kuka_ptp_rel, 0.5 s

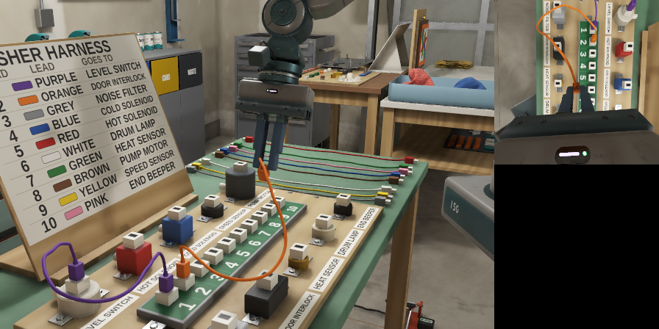R joints -22 22 -23 106 36 47 93, 573 94 173, 18 29 -94, 90 -44 4, 13. Torso joints 523. Base. Camera 672 871 417, -9 -95 -30, -100 9 0

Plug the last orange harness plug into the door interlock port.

PTP_REL {A1 6.79, A2 1.52, A3 14.42, A4 7.12, A5 33.39, A6 -10.48, A7 -22.70}
GRIP(0.0)
